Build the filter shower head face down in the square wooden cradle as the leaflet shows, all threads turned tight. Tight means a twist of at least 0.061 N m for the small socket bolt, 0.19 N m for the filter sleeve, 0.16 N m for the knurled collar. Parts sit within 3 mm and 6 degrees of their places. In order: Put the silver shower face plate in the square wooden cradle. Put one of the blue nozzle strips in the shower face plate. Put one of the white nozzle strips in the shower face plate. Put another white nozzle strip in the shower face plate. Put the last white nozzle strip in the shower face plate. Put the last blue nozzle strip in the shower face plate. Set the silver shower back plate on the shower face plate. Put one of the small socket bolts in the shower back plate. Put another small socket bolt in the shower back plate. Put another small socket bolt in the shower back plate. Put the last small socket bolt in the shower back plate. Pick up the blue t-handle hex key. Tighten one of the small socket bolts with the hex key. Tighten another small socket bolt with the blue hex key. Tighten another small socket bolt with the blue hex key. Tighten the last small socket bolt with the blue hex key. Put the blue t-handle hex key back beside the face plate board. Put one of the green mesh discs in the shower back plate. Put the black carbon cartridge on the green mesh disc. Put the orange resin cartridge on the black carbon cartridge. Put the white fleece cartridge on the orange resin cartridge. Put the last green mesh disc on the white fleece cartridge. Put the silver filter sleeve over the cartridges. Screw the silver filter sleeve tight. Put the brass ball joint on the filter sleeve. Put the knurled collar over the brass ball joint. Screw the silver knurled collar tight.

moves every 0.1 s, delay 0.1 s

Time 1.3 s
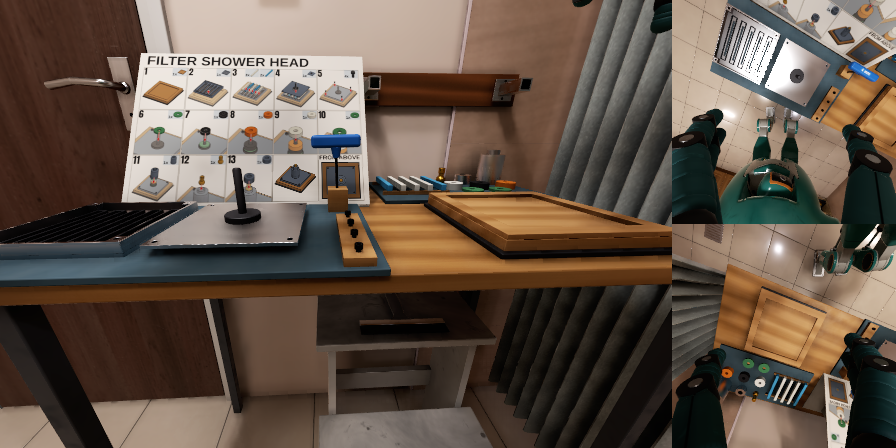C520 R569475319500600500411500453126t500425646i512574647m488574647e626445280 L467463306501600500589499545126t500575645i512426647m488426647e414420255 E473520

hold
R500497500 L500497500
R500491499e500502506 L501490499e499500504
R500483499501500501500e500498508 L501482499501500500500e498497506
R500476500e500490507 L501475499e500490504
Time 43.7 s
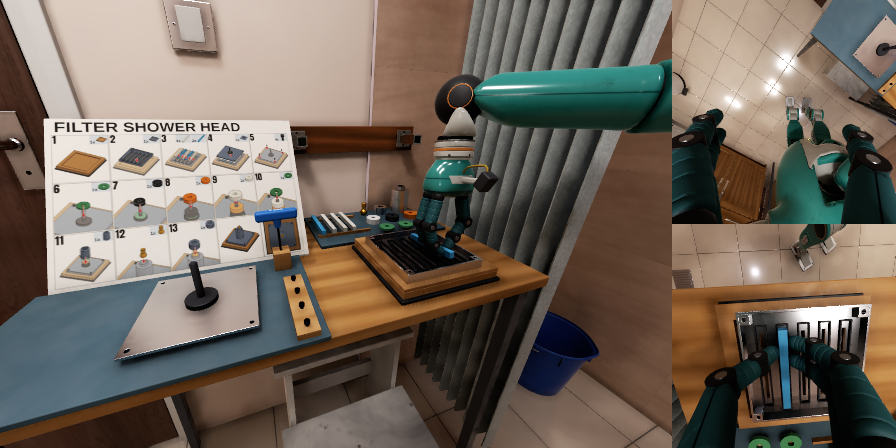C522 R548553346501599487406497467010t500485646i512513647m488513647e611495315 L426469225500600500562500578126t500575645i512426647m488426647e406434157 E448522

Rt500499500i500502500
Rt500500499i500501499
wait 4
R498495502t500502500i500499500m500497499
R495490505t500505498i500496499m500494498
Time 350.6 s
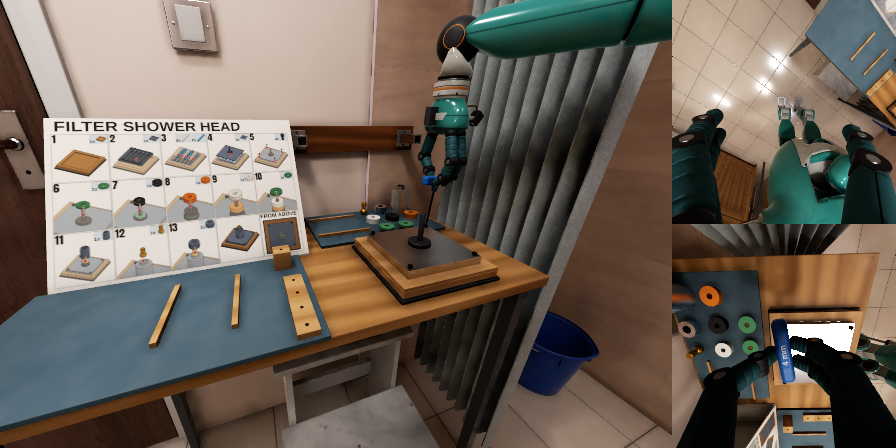C522 R552529375500600500537500407010t500486645i512513646m488515646e605471322 L426469225505600506558492581126t500575645i512426647m488426647e406435153 E448522

hold
R500500499500523500500
R500500498499547500500
R500500497499556500500e501497499
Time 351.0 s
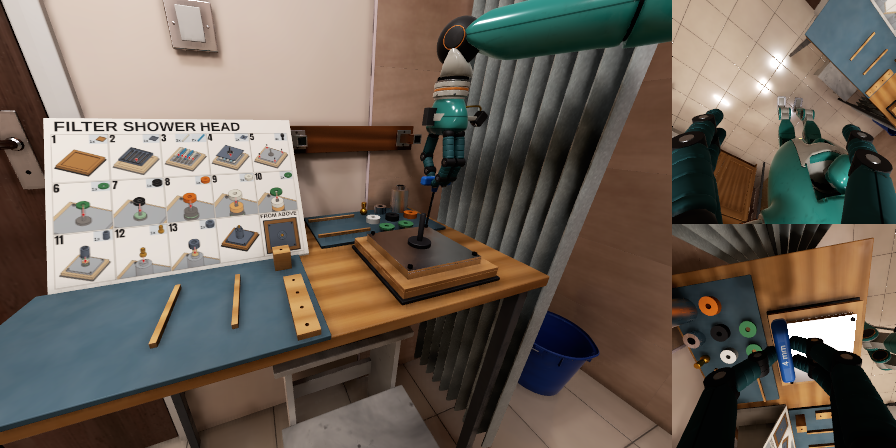C522 R552529375500600500514500401010t500486645i512513646m488515646e606471322 L426469225505600506558492581126t500575645i512426647m488426647e406435153 E448522

R499500498499557500500
R498500498499557500500
R498500498498557500500
R498500499498558500500e499495500
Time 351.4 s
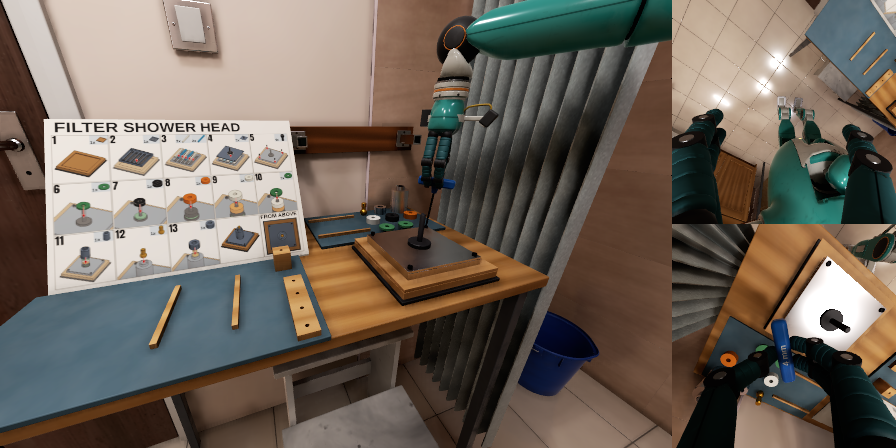C522 R552530374500600500436500423010t500486645i512513646m488515646e606471322 L426469225505600506558492581126t500575645i512426647m488426647e406435153 E448522

R498500500499558500500
R497500500499557500500
R498500500499557501500
R498500500499557501500e500497500
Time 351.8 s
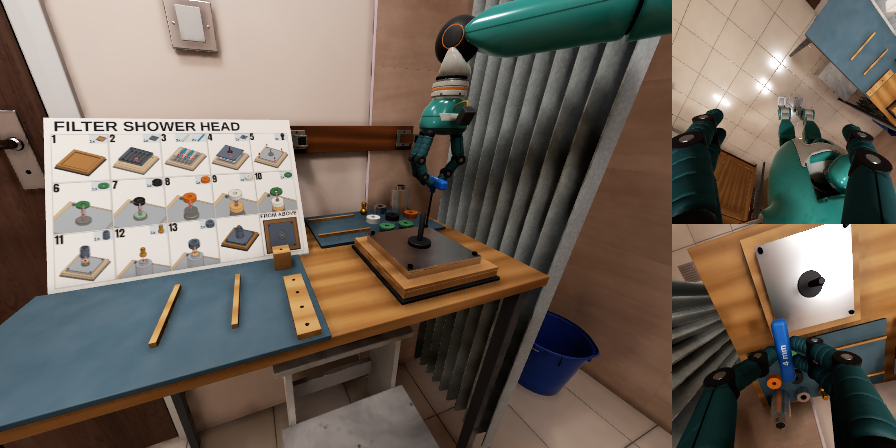C522 R551529374500600500400500497010t500486645i512513646m488515646e605469322 L426469225505600506558492581126t500575645i512426647m488426647e406435153 E448522

R498500501498557500500
R498500501498557500500
R498500502499557500500
R499500502499557501500e499496500
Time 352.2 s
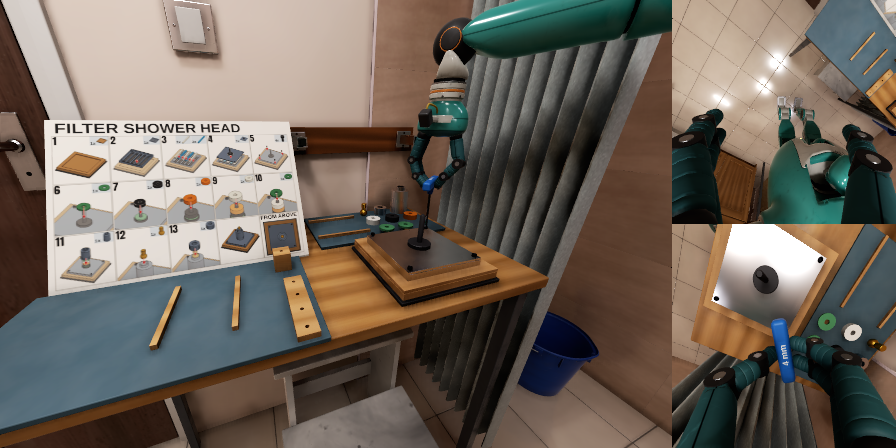C522 R550530374500600500432500573010t500486645i512513646m488515646e605468323 L426470225505600506558492581126t500575645i512426647m488426647e406435153 E448522

R500500502499557501500
R500500502499558500500
R500500503498557500500
R501500503498557501500
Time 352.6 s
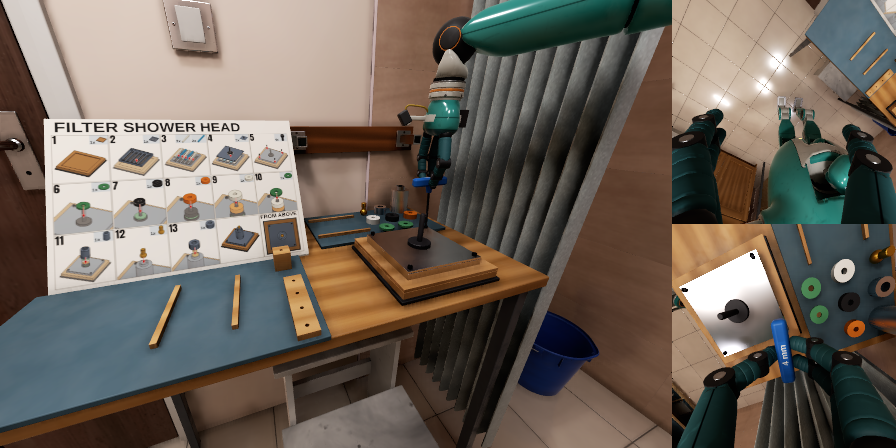C522 R550530375500600501510499600010t500486645i512513646m488515646e604466323 L426469225504600506558492581126t500575645i512426647m488426647e406435153 E448522

R502500502499558501500e500496499
R502500501499557500500
R502499500499557500500
R502499501499557500500
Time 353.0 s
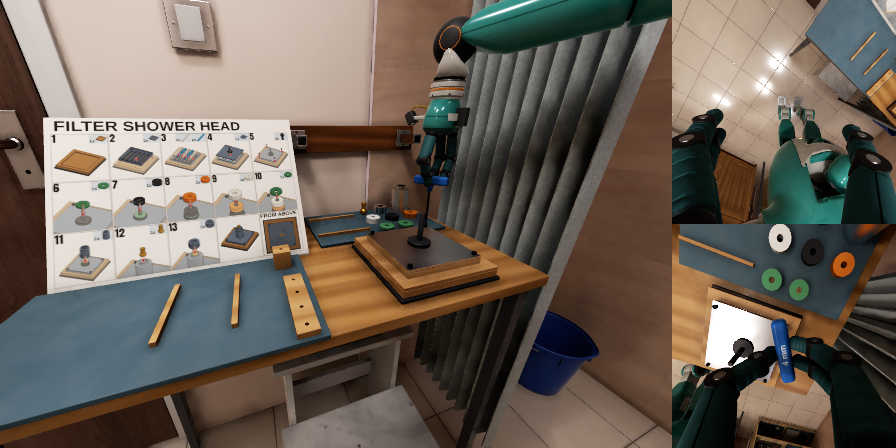C522 R551529376500600501581500559010t500486645i512513646m488515646e604464323 L426469225505600506558492581126t500575645i512426647m488426647e405435153 E448522

R502500500499557500500
R502500500499557500500e500495499
R502499499499551500500
R501499500499520500500
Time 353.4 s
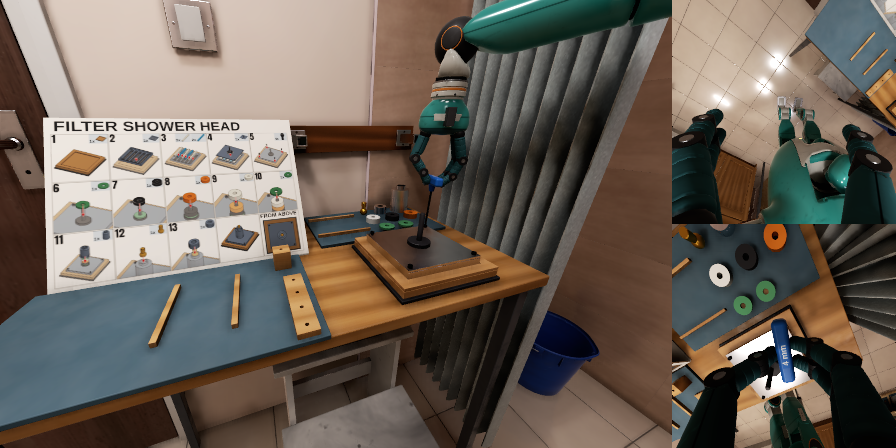C522 R552529376500600501598500480010t500486645i512513646m488515646e604464322 L426469225504600506558492581126t500575645i512426647m488426647e406435153 E448522

R499499500500488500500
R499496500501482500500
R500495500501488500500
R499496500500475500500
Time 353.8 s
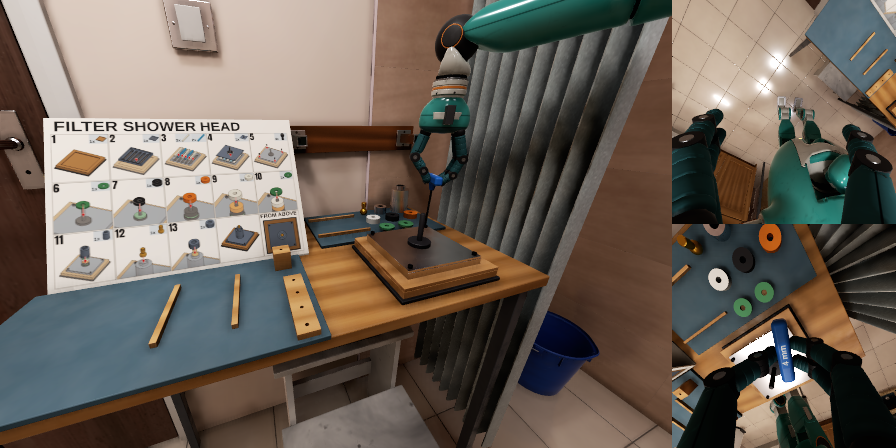C522 R551528376500600501599500485010t500486645i512513646m488515646e604464322 L426469225505600506558492581126t500575645i512426647m488426647e406435153 E448522

R498498500501456500500
R498499500501446500500
R498500500501444500500e499500501
R498500499501444500500
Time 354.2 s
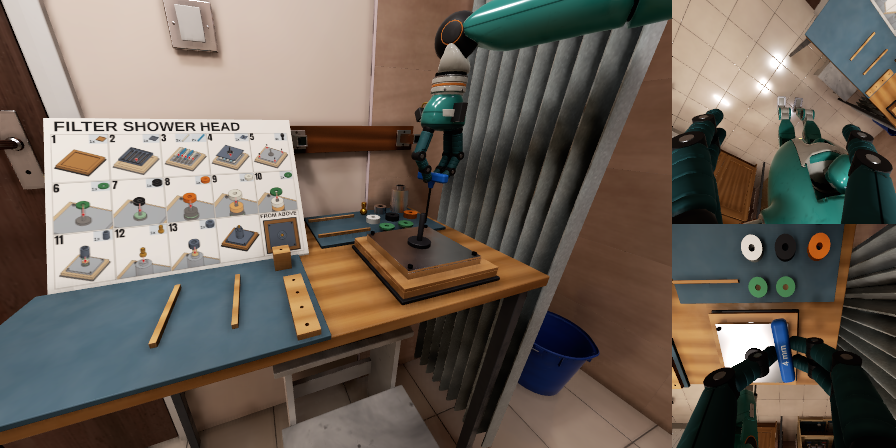C522 R551528376500600501588500547010t500486645i512513646m488515646e604465323 L426469225505600506558492581126t500575645i512426647m488426647e406435153 E448522

R498500498502444500500
R498500498502443500500e500501500
R499499498501443500500
R499499498501444500500
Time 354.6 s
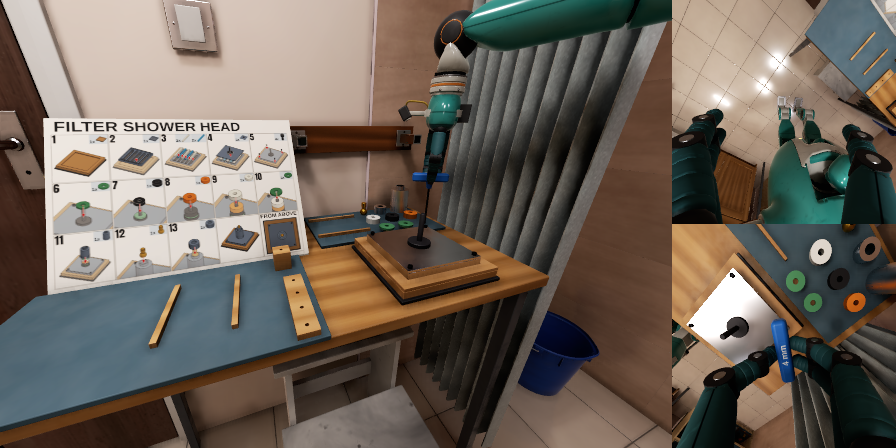C522 R550527375499600501524499597010t500486645i512513646m488515646e604465323 L426469225505600506558492581126t500575645i512426647m488426647e405435153 E448522

R499499498501444500500
R501500498501443499500 L500500500
R501500498501443500500e502503499
R501500498501443500500
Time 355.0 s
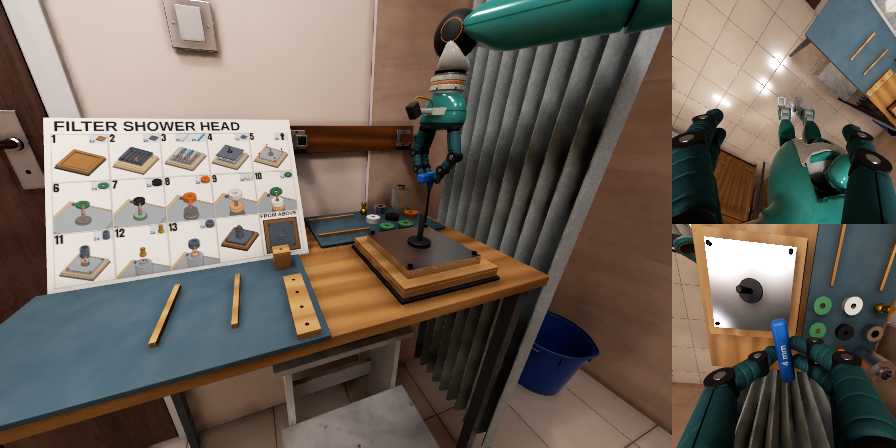C522 R550527374500600500444500583010t500486645i512513646m488515646e605467323 L426469225505600506558492581126t500575645i512426647m488426647e405435153 E448522

R502499498501444500500
R502500498501444500500e501501499
R502500499502444500500
R502500500502443500500
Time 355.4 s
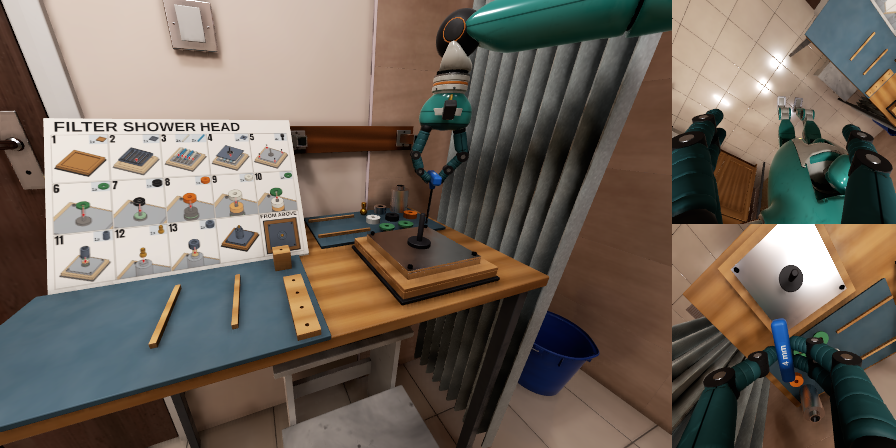C522 R551527373500600500401500514010t500486645i512513646m488515646e605468322 L426469225505600506558492581126t500575645i512426647m488426647e406435153 E448522

R502499501501443500500
R503500501501443500500e500500500
R502500500501447500500
R501501500501467500500
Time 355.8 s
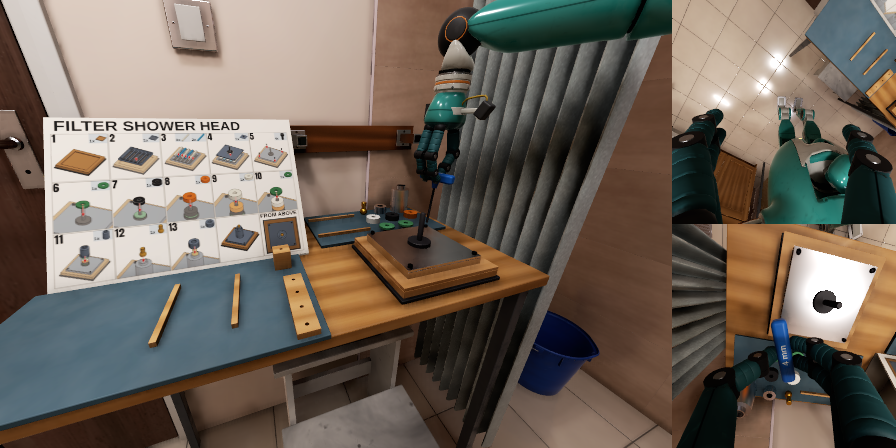C522 R552527374500600500423499436010t500486645i512513646m488515646e606469322 L426469225504600506558492581126t500575645i512426647m488426647e405435153 E448522

R500502500501488500500
hold
hold
hold
R500500502
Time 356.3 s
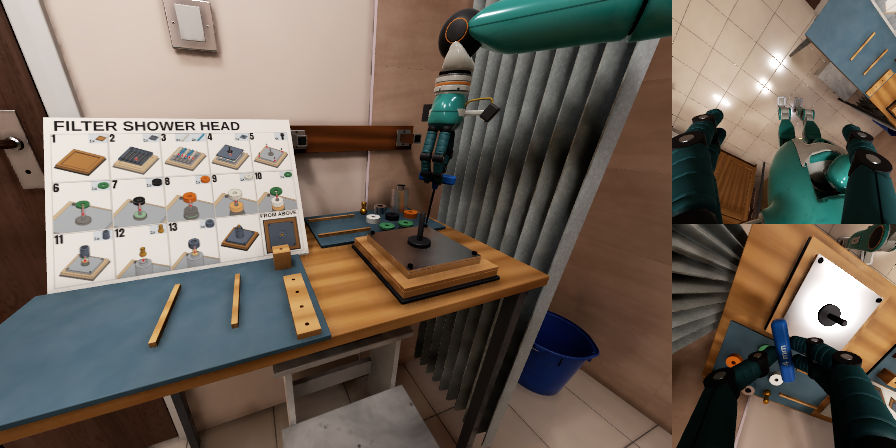C522 R552527374500600500437500422010t500486645i512513646m488515646e606470322 L426469225505600506558492581126t500575645i512426647m488426647e405435153 E448522

R500500503
R500501502
R500503500
hold
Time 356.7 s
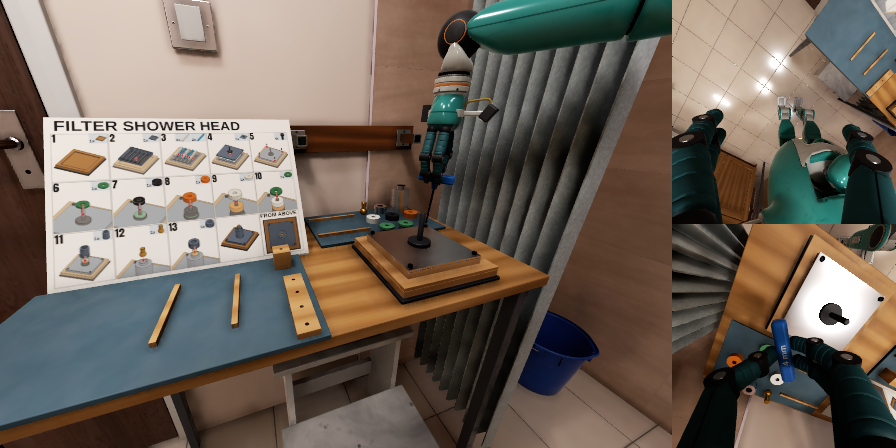C522 R552528374500600500437500422010t500486645i512513646m488515646e606470322 L426469225505600506558492581126t500575645i512426647m488426647e405435153 E448522

hold
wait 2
R500500499
hold
R500501500
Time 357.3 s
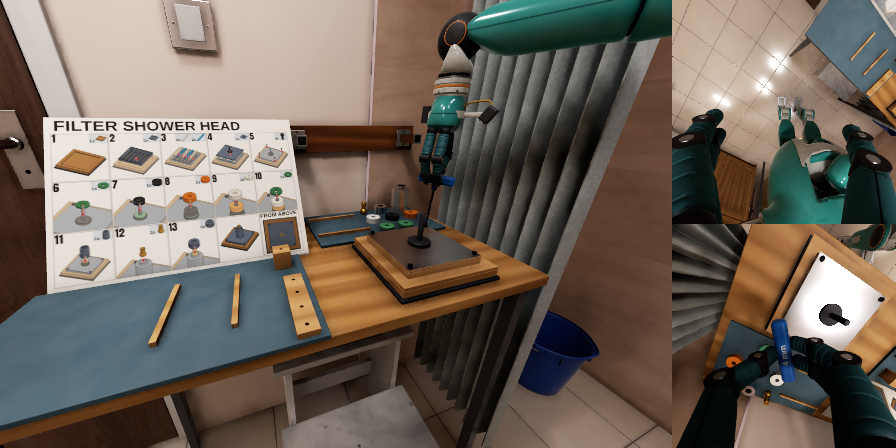C522 R552528374500600500437500422010t500486645i512513646m488515646e606470322 L426469225505600506558492581126t500575645i512426647m488426647e405435153 E448522

R500503500
R500503500
R500502500
hold
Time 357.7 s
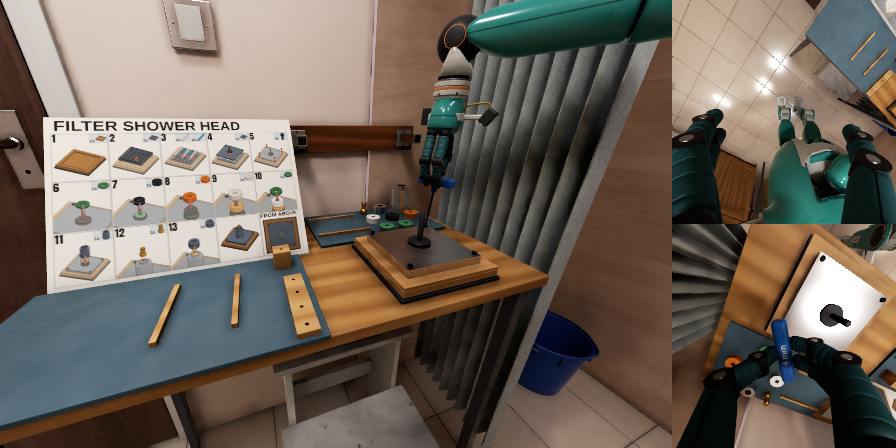C522 R552529374500600500437500422010t500486645i512513646m488515646e606470322 L426469225505600506558492581126t500575645i512426647m488426647e405435153 E448522

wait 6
R499500499499520500500
R498500499499541500500
R497500499499550499500
R497500500499551500500e498493501
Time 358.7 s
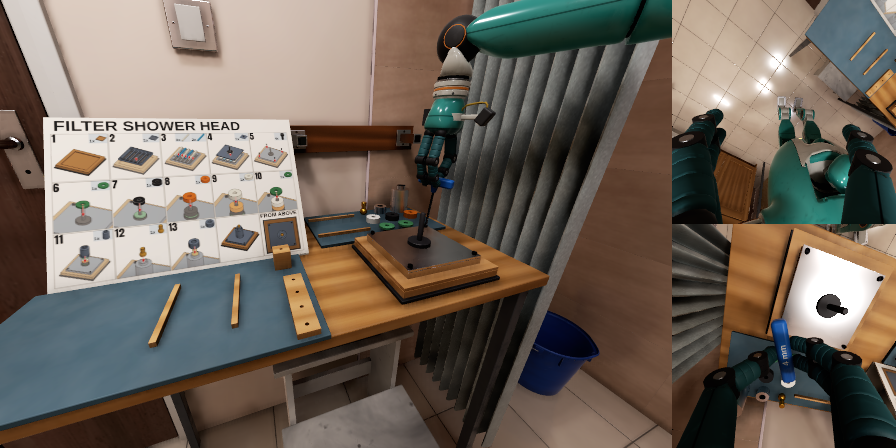C522 R551529374500600500417500444010t500486645i512513646m488515646e606470322 L426469225505600506558492581126t500575645i512426647m488426647e405435153 E448522

R497500500499552500500
R498500500498551500500
R498500501499551500500
R498500502499552500500
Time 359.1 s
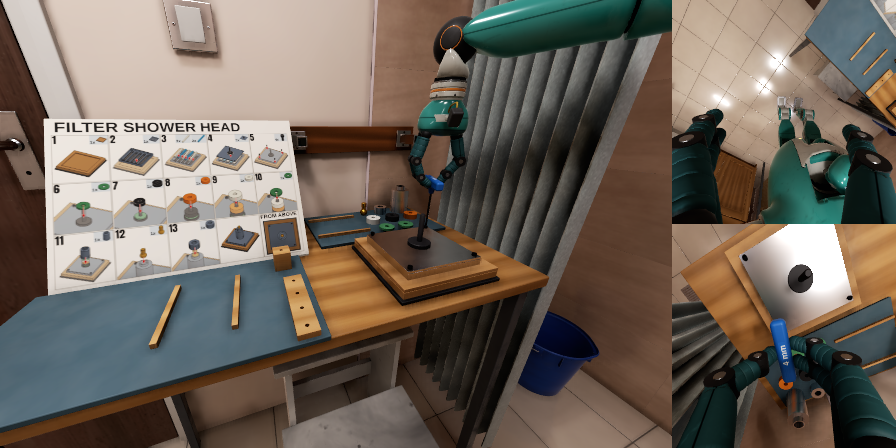C522 R550530374500600500401500516010t500486645i512512646m488515646e605468323 L426469225505600506558492581126t500575645i512426647m488426647e406435153 E448522

R498500502499552500500e497493501
R499500502499551500500i500488495m500479491
R499500502499551500500
R499500502499548500500
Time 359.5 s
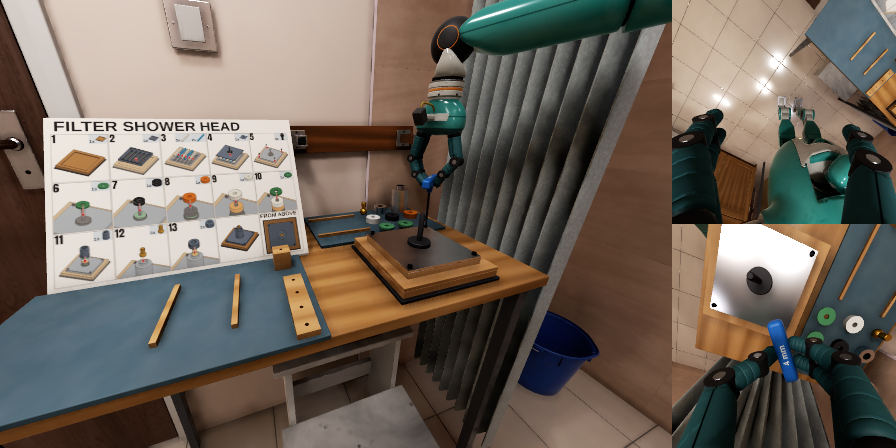C522 R550529375501600500439500579010t500486645i512512646m488516646e603466323 L426469225505600506558492581126t500575645i512426647m488426647e405435153 E448522

R499500501499531500500
R499500501500513501500
hold
R499500500500501500500
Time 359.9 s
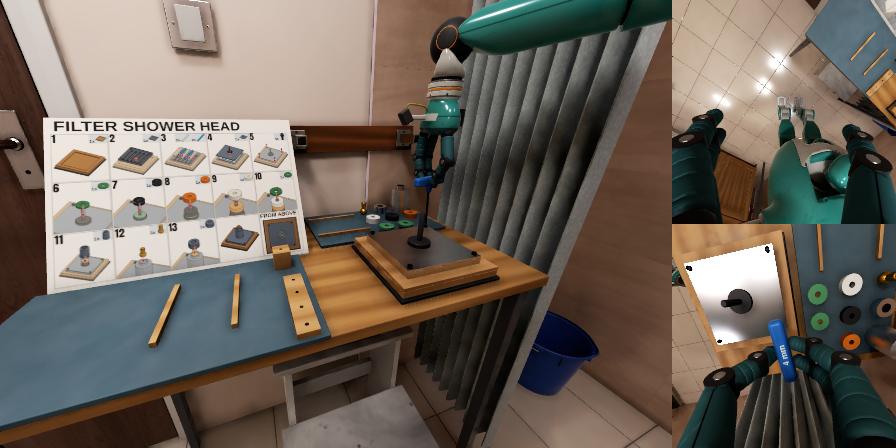C522 R550529375500600500480500598010t500486645i512512646m488516646e603465323 L426469225504600506558492581126t500575645i512426647m488426647e405435153 E448522

hold
hold
R500500501500516500500
R500500501499531500500
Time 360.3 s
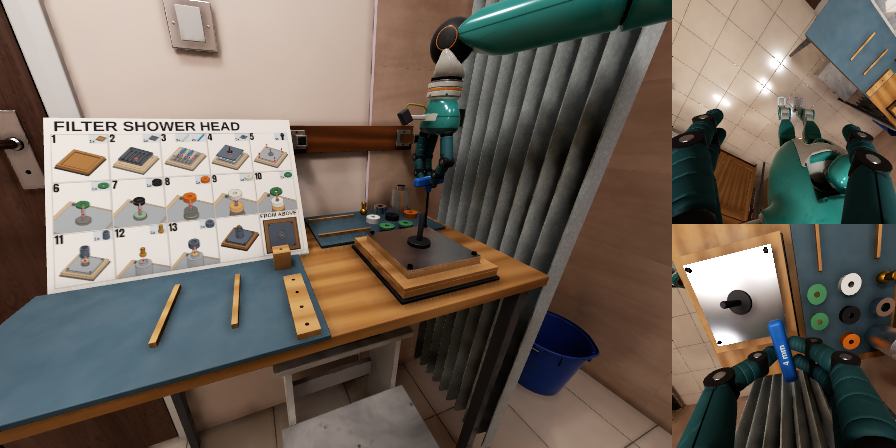C522 R550529375500600500480500598010t500486645i512512646m488516646e603465323 L426469225504600506558492581126t500575645i512426647m488426647e405435153 E448522

R500500502499537500500e499496500
R500500502499536500500
R500500501500523500500
R500500501500510500500
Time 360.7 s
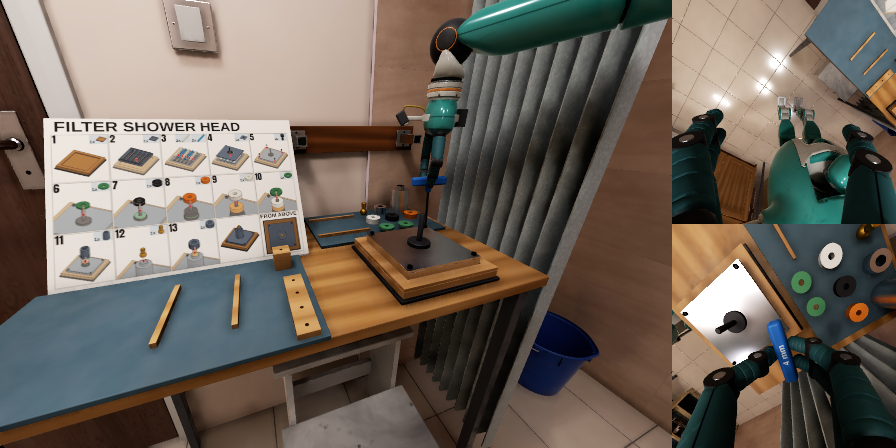C522 R550530376500600499528500596010t500486645i512511646m488516646e603464324 L426469225504600506558492581126t500575645i512426647m488426647e406435153 E448522

hold
hold
R499500500500490500500
R499500499501479501500
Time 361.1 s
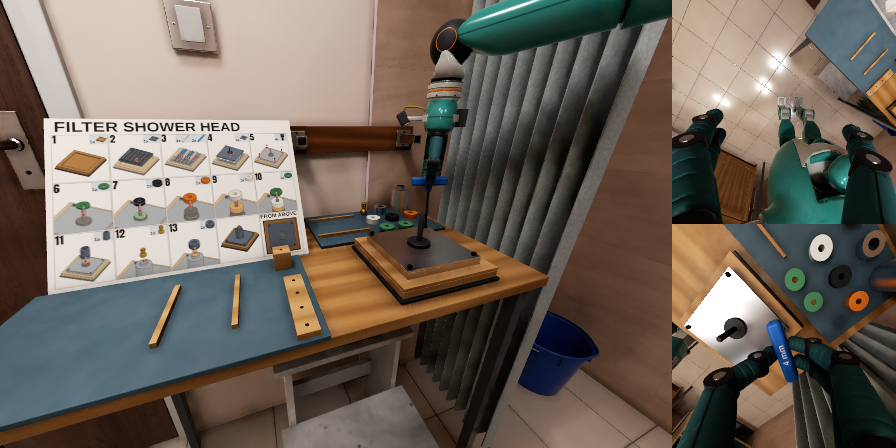C522 R550530376501600499535500594011t500486645i512511646m488517646e602464324 L426469225505600506558492581126t500575645i512426647m488426647e406435153 E448522

R499500499501474501500e501499499
R499500499500476500500
R499500499500485500500
hold
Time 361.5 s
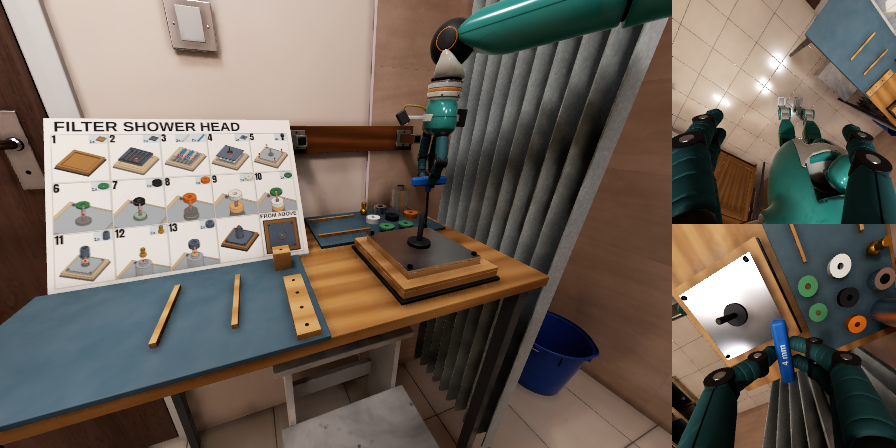C522 R550529376500600500502500600010t500486645i512512646m488515646e603464324 L426469225505600506558492581126t500575645i512426647m488426647e405435153 E448522

R500497500
R500494500
R499492500
R497493499500497500500
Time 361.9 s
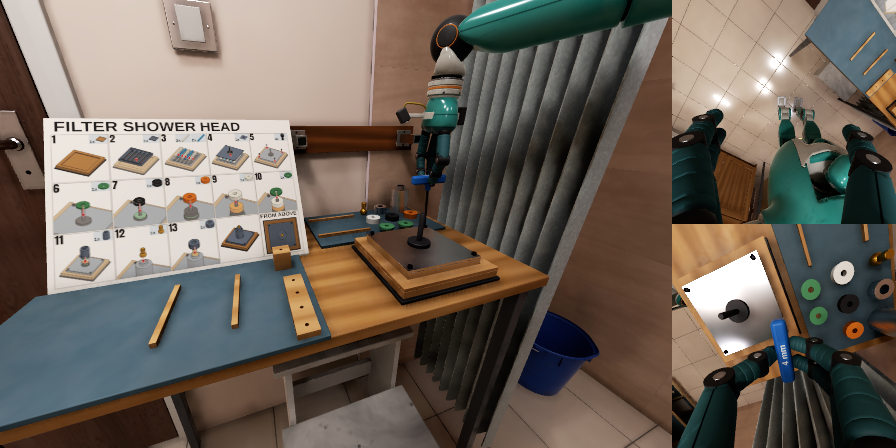C522 R549528376500600500498500600010t500486645i512512646m488515646e603464323 L426469225504600506558492581126t500575645i512426647m488426647e406435153 E448522

R490495495501480500500
R481497491501462500500
R471499487501453500500
R463499485500451500500
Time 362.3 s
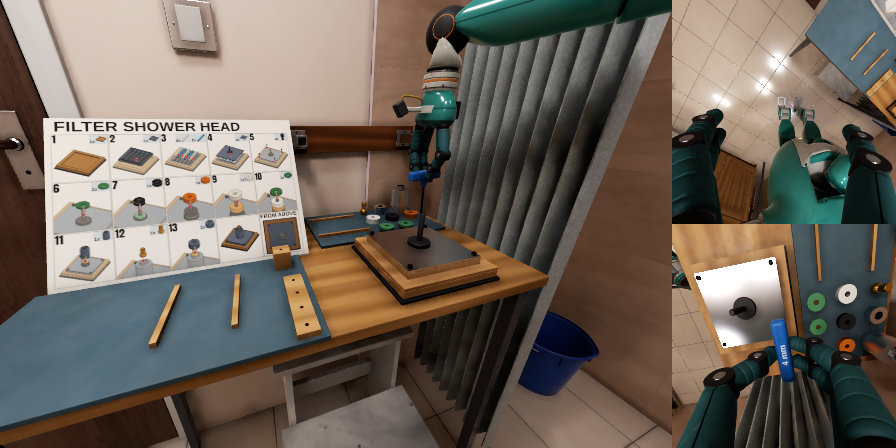C522 R545526374500600500470500595010t500486645i512512646m488515646e601463324 L426469225504600506558492581126t500575645i512426647m488426647e405435153 E448522

R459498483500451500500
R459497483501452500500
R465499485501452501500
R473500488500452501500
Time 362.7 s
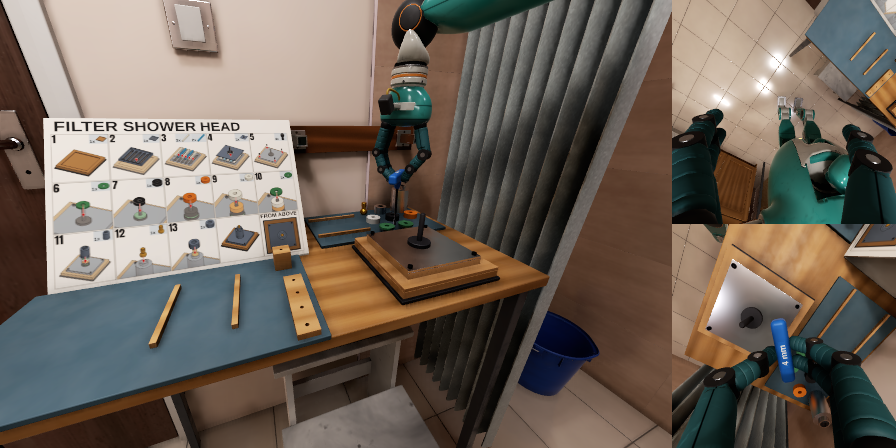C522 R528525367501600500414501551010t500486645i512512646m488515646e590450328 L426469225504600506558492581126t500575645i512426647m488426647e406435153 E448522

R483503493500452501500e483488502
R490504496500455501500e492497502
R497503498500471501500
hold
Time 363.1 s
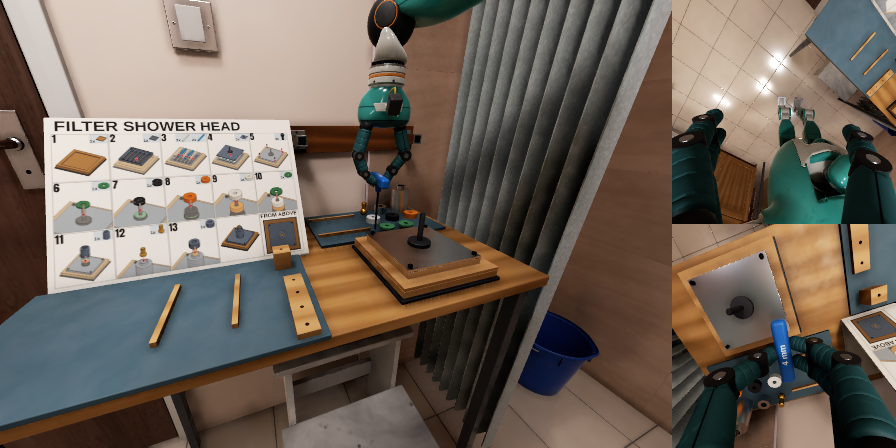C522 R520526363501600499401500484010t500486645i512512646m488515646e581443328 L426469225505600506558492581126t500575645i512426647m488426647e405435153 E448522

hold
hold
R500501501501480500500
R501500501501460500500
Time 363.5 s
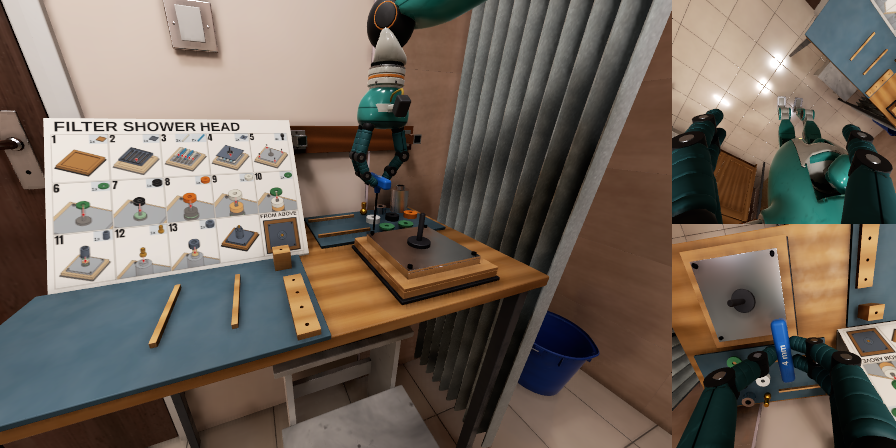C522 R520527363500600499403500474010t500486645i512512646m488515646e582444328 L426469225505600506558492581126t500575645i512426647m488426647e406435153 E448522

R501500501501452500500
R501500502501451500500
R501500502501451500500
R501499502501451500500
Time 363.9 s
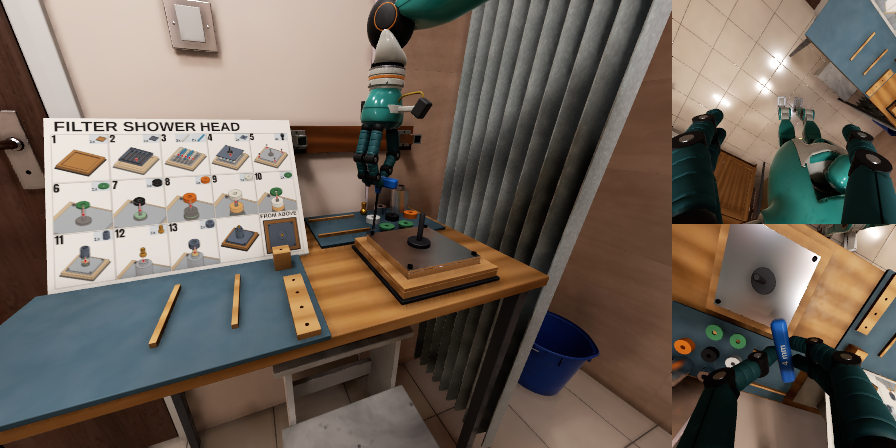C522 R520527363500600500438500421010t500486645i512512646m488515646e582444328 L426469225505600506558492581126t500575645i512426647m488426647e406435153 E448522

R501499502501452501500
R501500503501455501500
R500502502501471500500
R499503500
